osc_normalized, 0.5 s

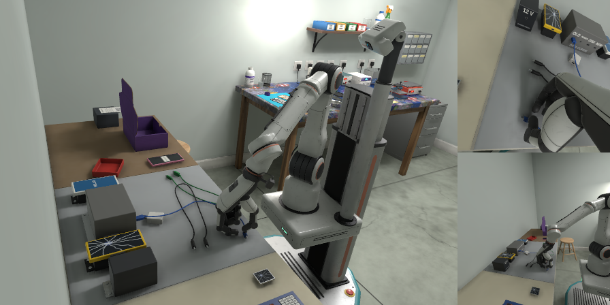R 434 211 7, -27 16 -95, 91 -29 -31, 0, tips 25 52 153, 26 83 157, 8 62 105, -14 57 93, -30 56 84. Base. Camera 868 1002 727, -38 -82 -44, -92 38 8

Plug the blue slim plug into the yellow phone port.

[-0.075, 0.021, -0.023, -0.034, -0.112, 0.001, 0.98, 0.000, -0.006, 0.002, 0.000, 0.000, 0.000, 0.000, 0.000, 0.000, 0.000, 0.000, 0.000, 0.000, 0.000, 0.000, 0.000, 0.000, 0.000]
